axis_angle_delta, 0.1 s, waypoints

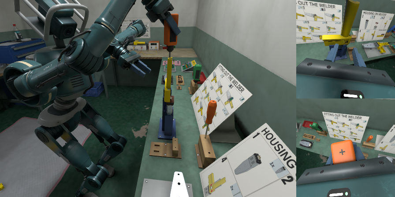R 555 47 490, 53 36 -77, 58 -82 1, 42. L 438 35 317, 85 -16 -50, -18 -98 0, 44. Base. Camera 651 -580 552, -27 82 -50, 95 30 -3

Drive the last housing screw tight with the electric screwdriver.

right position: 0.1 0.0 -0.4; rotation: -0.28 0.44 0.85 0.6; gripper: 3.0
left position: 0.1 0.1 -0.1; rotation: 0.17 0.29 -0.94 0.7
base: 0.0 -0.1 0.0
